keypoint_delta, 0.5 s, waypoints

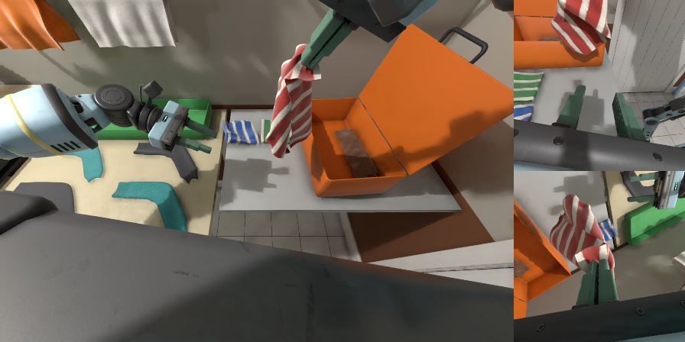R 83 124 287, -33 86 38, -93 -36 2, 2. L -121 328 301, 91 39 -15, -21 11 -97, 38. Base. Head 9 57. Camera 1301, 0 84 54, 100 0 0

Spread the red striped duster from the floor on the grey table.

R503500498481499489489502484 L504482522485503475499505471 B499500500 E498496
